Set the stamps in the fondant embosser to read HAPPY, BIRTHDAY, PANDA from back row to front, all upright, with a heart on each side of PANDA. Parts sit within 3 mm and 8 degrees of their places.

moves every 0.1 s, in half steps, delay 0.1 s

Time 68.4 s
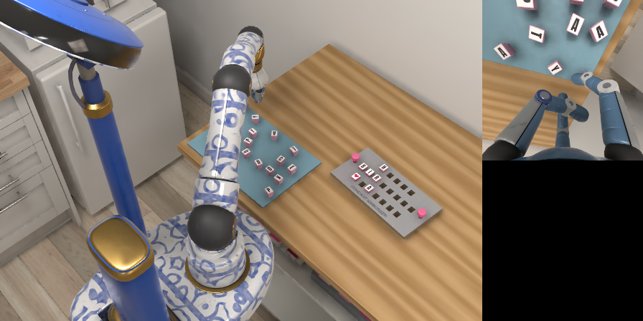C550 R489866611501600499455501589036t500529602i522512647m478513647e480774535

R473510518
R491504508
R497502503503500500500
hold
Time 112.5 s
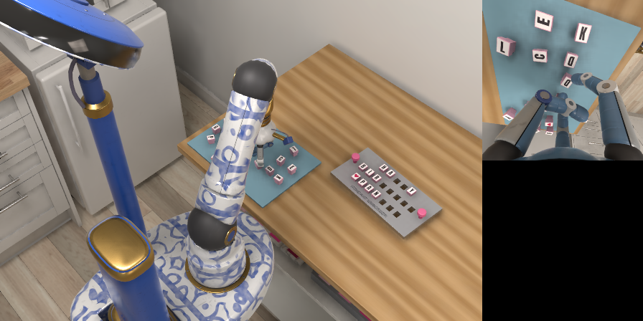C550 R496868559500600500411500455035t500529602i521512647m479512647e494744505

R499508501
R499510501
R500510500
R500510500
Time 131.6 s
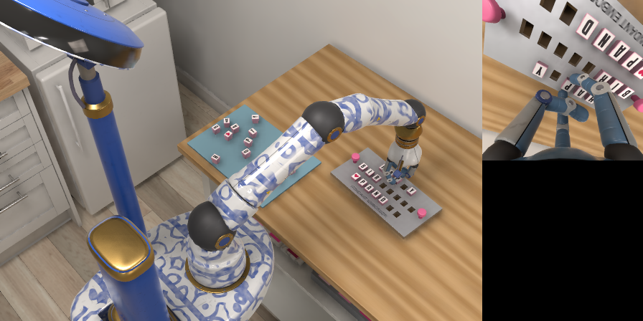C550 R594872538504600496438505578031t500529602i518511650m482511651e531772500

Ri497498500
Ri500499500m495502499
Ri502502499
Ri504503499m495503499
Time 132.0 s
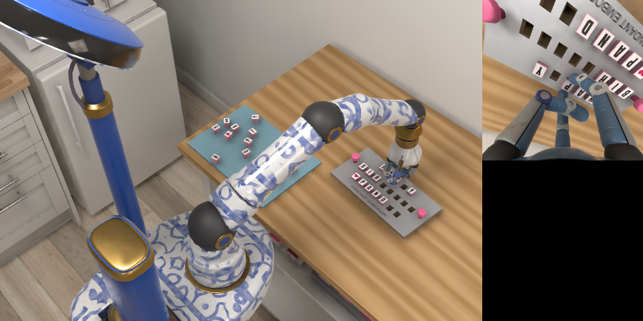C550 R594872538504600496438505578031t500529602i518510651m481511650e531772500

Ri504504499m495503499
Ri502502499
Ri502501498m499501498
Ri502500498m501500498
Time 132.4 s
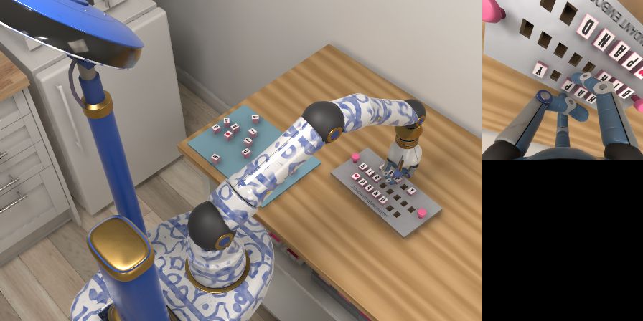C550 R594872538504600496438505578038t500529602i521513650m475514649e531772500

Rm502499498
Ri501500499
Ri500500499
Ri500500499
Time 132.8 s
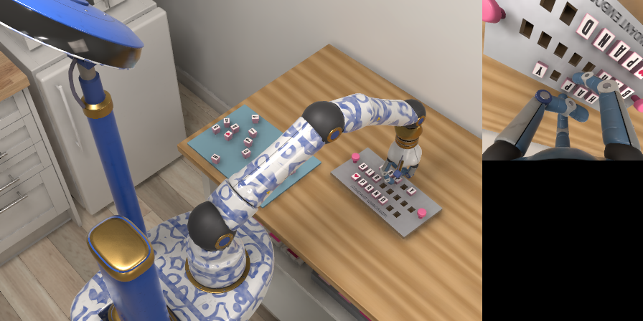C550 R594872538504600496438505578038t500529602i523513648m477513647e531772500

hold
hold
R499480499
R497462500
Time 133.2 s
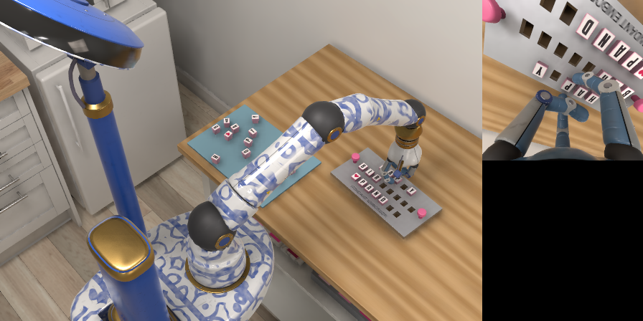C550 R594872538504600496438505578038t500529602i523513647m477513647e531772500

R491466502
R481480509
R458486521
R430490533501502501500
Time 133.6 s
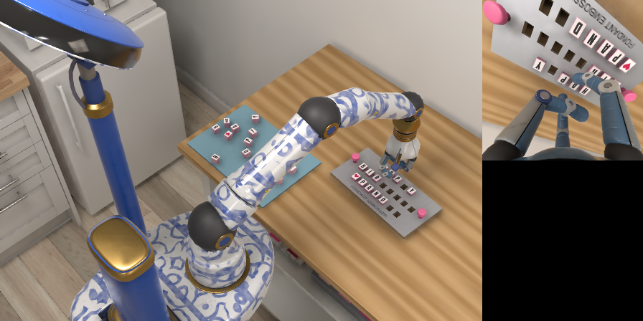C550 R591866539504600497438505578038t500529602i523513647m477513647e528768500

R408494544501504501500e449460524
R396498549501506501500
R391500551501506501500
R389498553500506503500
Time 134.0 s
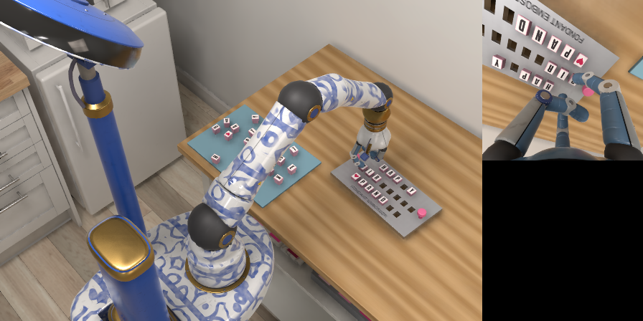C550 R571865549503600498441504580038t500529602i523513647m477513647e518759504

R389498553500504503500
R388500554501504501500
R389500553501506501500
R391500551
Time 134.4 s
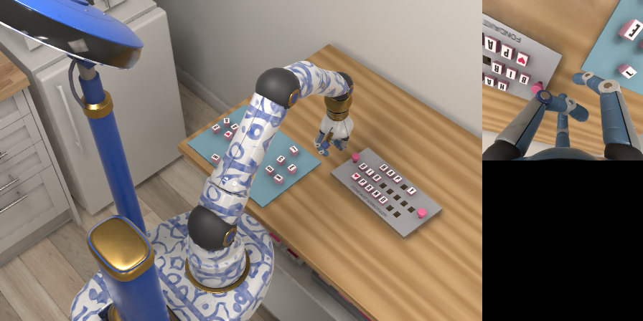C550 R546865560503600498444503583038t500529602i523513647m477513647e506754508

R391500551500504503500
R389498553500506503500
R389498553501506501500
R389500553501504501500
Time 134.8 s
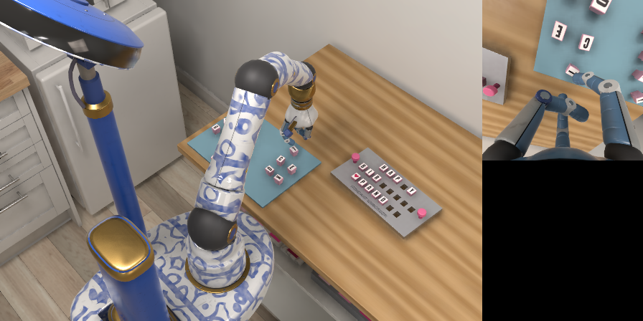C550 R523865571502600498447502585038t500529602i523513647m477513647e495752513

R389500553501504501500e444506528
R390500554501504501500e444510528
R389500553501504501500e446512526
R393502552501506501500
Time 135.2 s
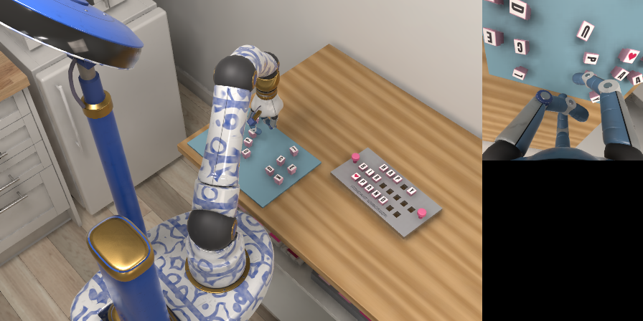C550 R499865583501600499450501586038t500529602i523513647m477513647e483753519

R402508546
R417512539501504501500
R446512526
R472510514
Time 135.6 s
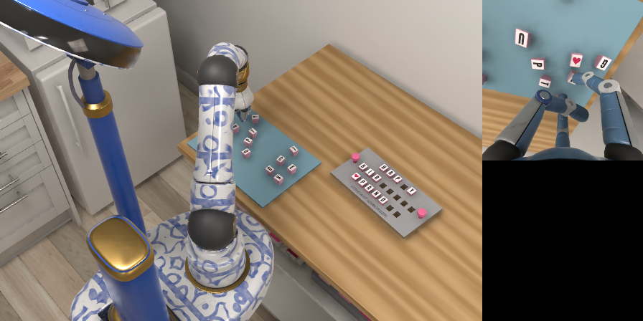C550 R479867592501600499453501588038t500529602i523513647m477513647e473757525

hold
R497502500501500501500
hold
hold
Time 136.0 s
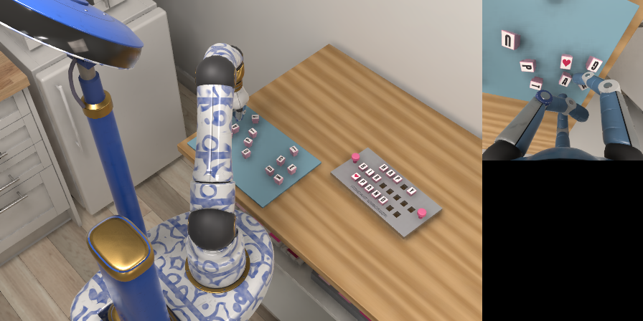C550 R477868593500600500453500588038t500529602i523513647m477513647e472759526

Ri499499500m502499500
hold
hold
hold
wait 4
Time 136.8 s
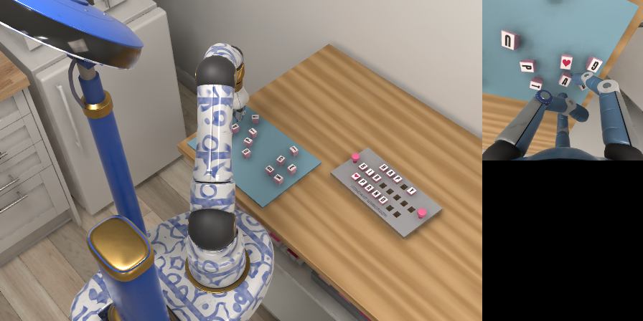C550 R477868593500600500453500588036t500529602i522512647m479512647e472759526

hold
hold
hold
R499502499
R499506499
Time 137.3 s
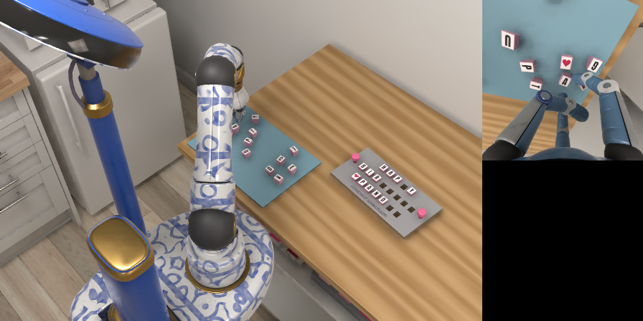C550 R477868593500600500453500588036t500529602i522512647m479512647e472759526

R500510500
R500512500
R500512500
R500510500
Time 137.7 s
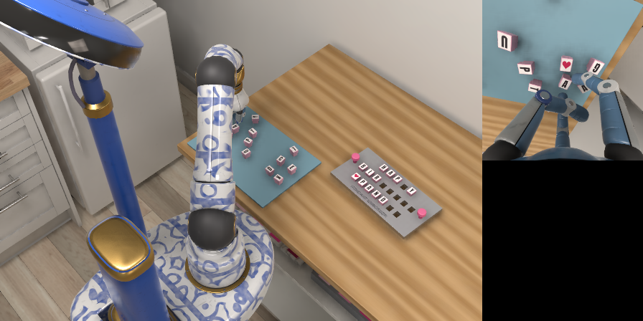C550 R477870593500600500453500588036t500529602i522512647m479512647e472759527

R500510500
R501510499
hold
R500500500
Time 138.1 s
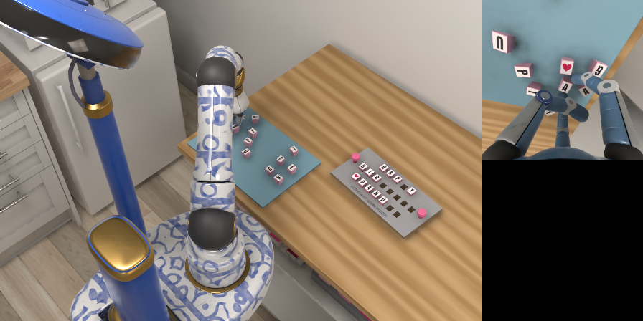C550 R477873593500600500453500588036t500529602i522512647m479512647e472761528

hold
hold
Ri495497501m505497501
hold
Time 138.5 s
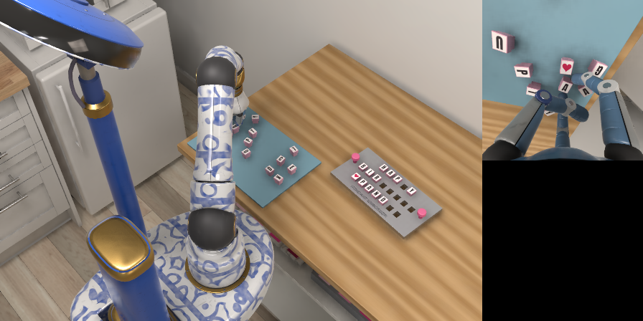C550 R477872593500600500453500588036t500529602i522512647m479512647e472761528

hold
Ri495497500m505497500
Ri495498500m505498500
hold
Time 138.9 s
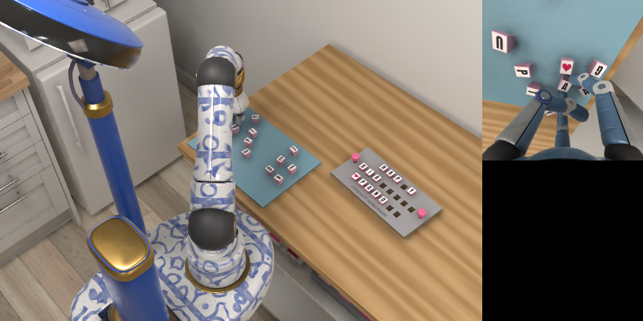C550 R477872593500600500453500588030t500529602i518510648m483509648e472761528

Ri494499500m506499500
Ri494500500m506499500
Ri493501500m506500500
Ri492501499m508500499
hold
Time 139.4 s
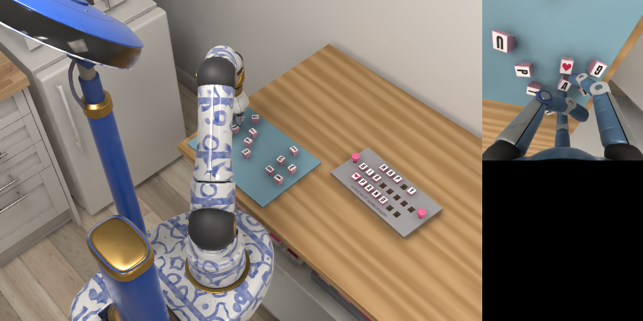C550 R477872593500600500453500588029t500529602i517509650m483509650e472760528

hold
R500474500
R501448499500502500500
R507448493500506500500
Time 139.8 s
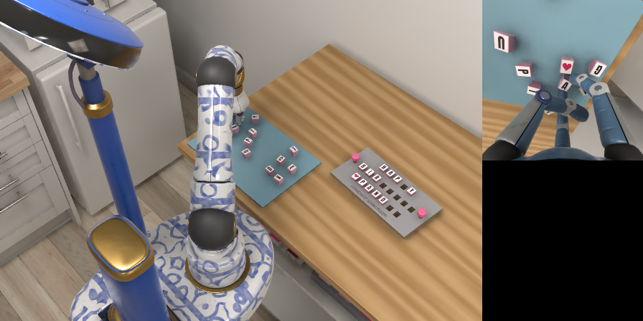C550 R477870593500600500453500588029t500529602i517511651m483509651e472760527

R515466487500514500500
R540480473500534500500
R564486454500552500500
R585492439501568501500
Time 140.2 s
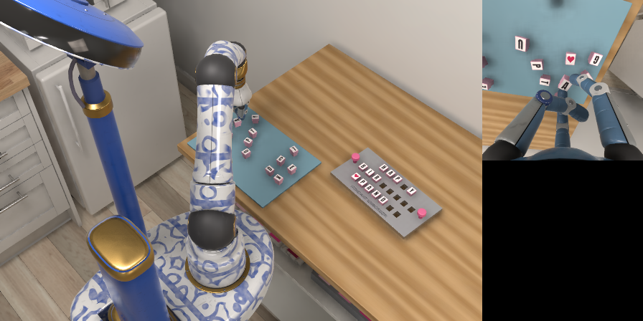C550 R481862590500600500465500594029t500529602i517511651m483509651e473754522

R595498432501578501500
R601500427499584501500
R601500427499584501500
R601500427499584501500e520486480
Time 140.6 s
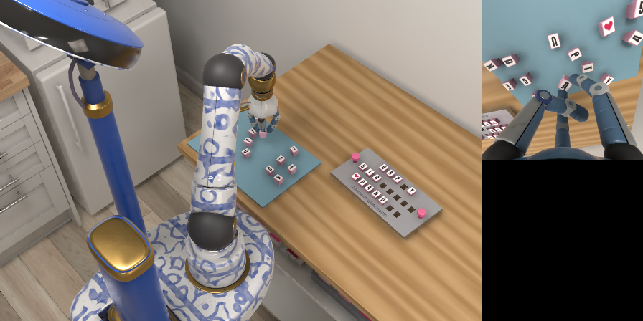C550 R500861576499600501520499598029t500529602i517511651m483509651e478748515

R601500427500584503500e521492484
R599500428500582503500
R599500428499582501500
R601500427499584501500
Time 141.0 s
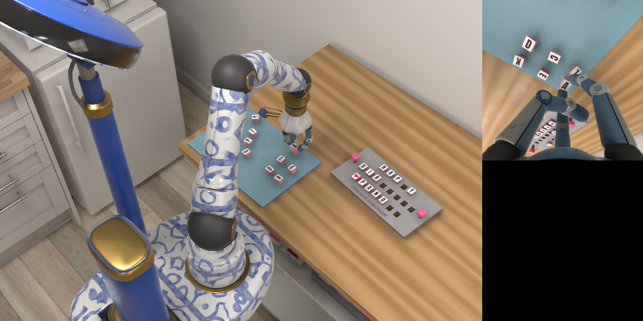C550 R522861561498600502574500568029t500529602i517512651m483509651e484745511

R601500427499584501500
R601500427499584501500
R602498428499582501500
R602498428500582503500
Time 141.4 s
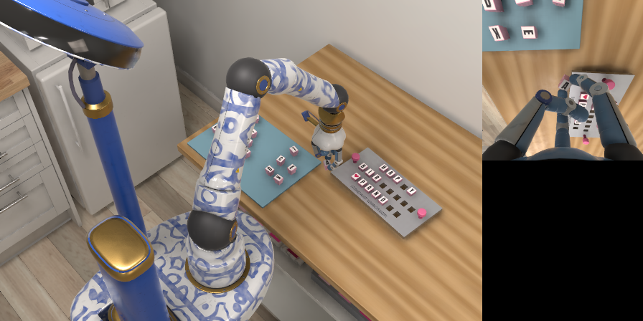C550 R544861545498600503599502511029t500529602i517512651m483509651e492747509

R601500427500584503500
R599504428499582501500
R598506429499580501500
R590512436499574501500
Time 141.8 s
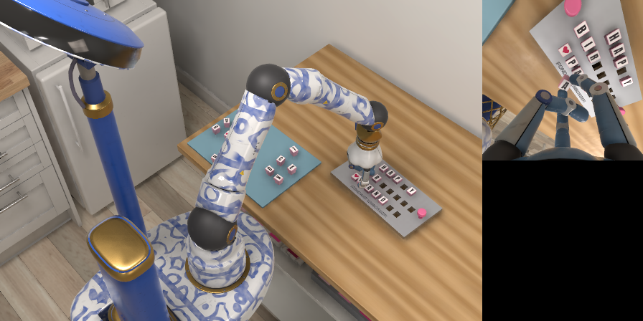C550 R566861529498600503587504450030t500529602i517512651m483509651e503752509

R576518447499562501500
R549520465500540500500
R525516480500522500500e518522505
R509508492
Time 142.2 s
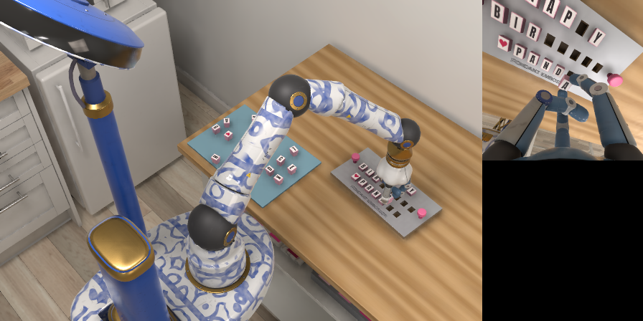C550 R582865518497600504556505417029t500529602i517512651m483509651e514760509

hold
hold
hold
hold
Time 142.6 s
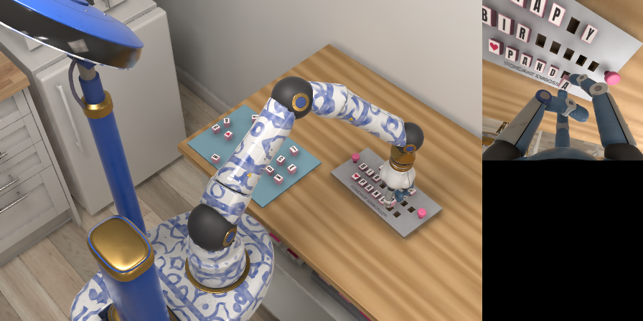C550 R583866517498600504553505415030t500529602i517512651m483509651e515762510

R499504499500490497500
R499508499500480497500
R499510499500484497500
R500512500
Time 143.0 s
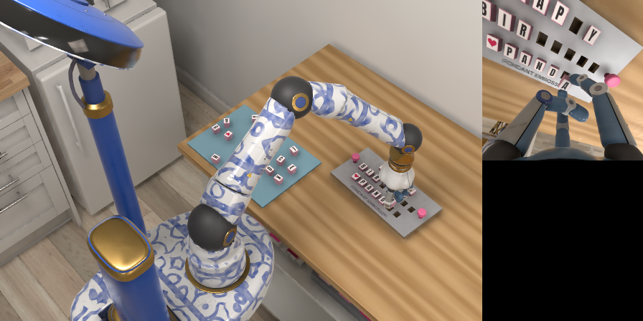C550 R583867517499600504559504419029t500529602i517512651m483509651e515761509

R500512500
R500508500
R500506500
R500506500
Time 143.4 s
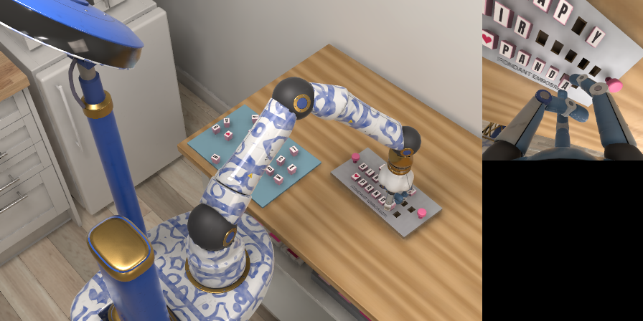C550 R583869517499600504561503421029t500529602i517512651m483509651e515762509

R500506500
R500506500
R500508500
R500510500
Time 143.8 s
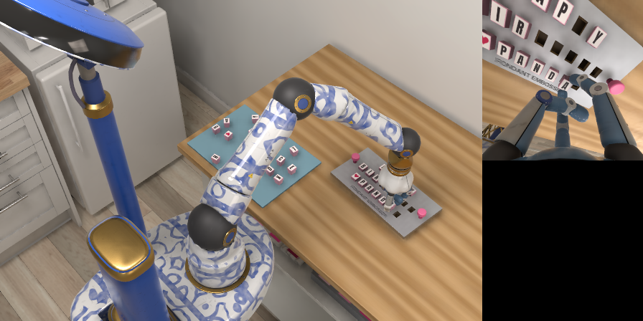C550 R583871517499600504561503421029t500529602i517512651m483509651e516763510

R500508500
hold
hold
hold
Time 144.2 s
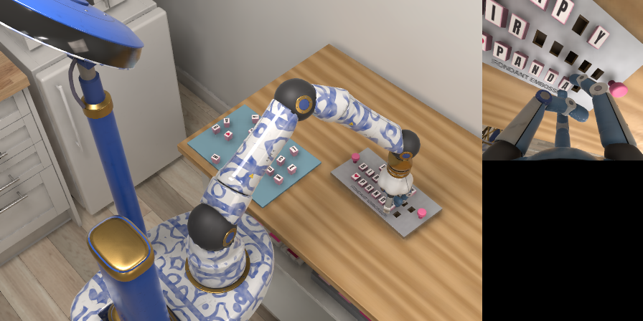C550 R583872517499600504561503421029t500529602i517512651m483509651e516763510

Ri500500499m498501500
Ri506500499m497502500
Ri507499499m496503500
Ri507499499m497503500
Ri505503499m498501499
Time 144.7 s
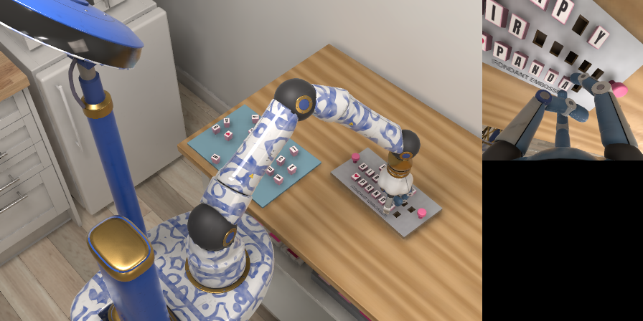C550 R583872517499600504561503421033t500529602i521511650m481511651e516763510

Ri502503499m497502499
Ri499503498m496502499
Ri497500498m497502499
Ri497499498m499501499
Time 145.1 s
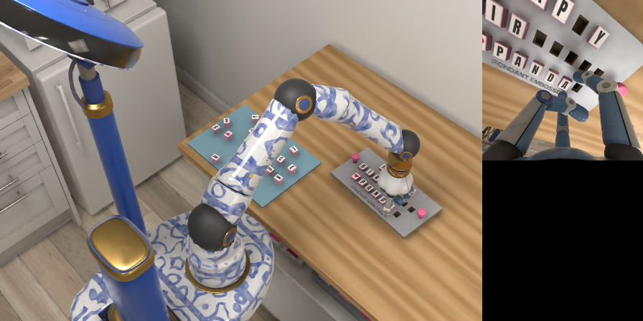C550 R583872517499600504561503421039t500529602i525513649m478513650e516763510

Rm500500498
Rm501499498
Rm501499498
R500496500m502499498
R500480500
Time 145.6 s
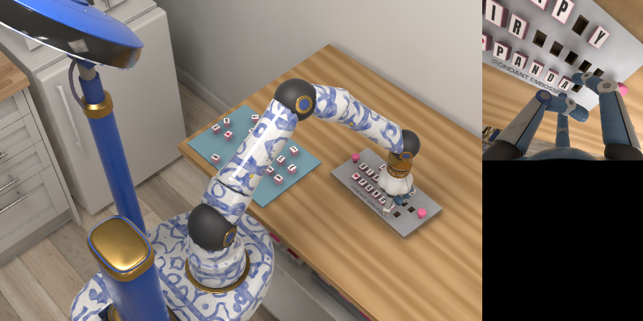C550 R583872517499600504561503421037t500529602i522512647m478513648e516763510

R497464500
R493466504500498500500
R485478510500492500500
R461488529500480500500
